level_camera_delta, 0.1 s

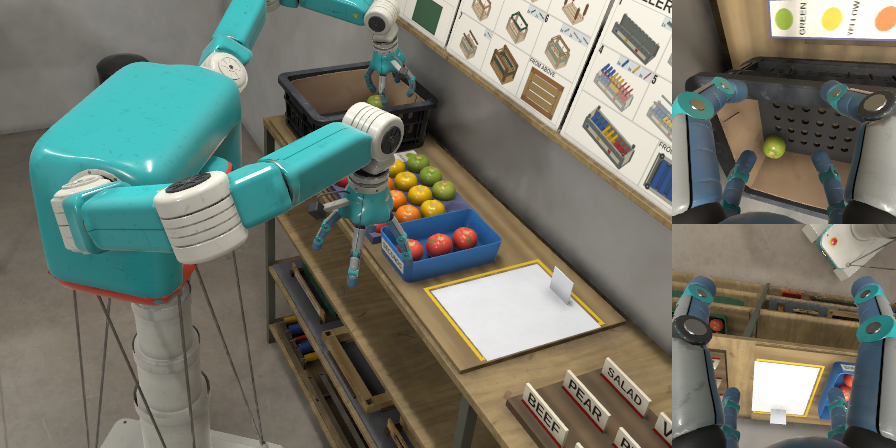R 72 726 970, 0 100 0, 23 0 97, 126, tips 0 -73 123, 72 0 123, 0 72 123, -72 0 123. L 171 819 1769, 19 96 20, -36 26 -90, 79, tips 0 46 123, 46 0 123, 0 -46 123, -46 0 123. Base. Camera 1011, 2 57 82, 100 -4 0

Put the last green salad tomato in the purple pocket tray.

R500500500500500500500m500500500 L489498553503499501501t500500500i500500500m500500500 B500500500
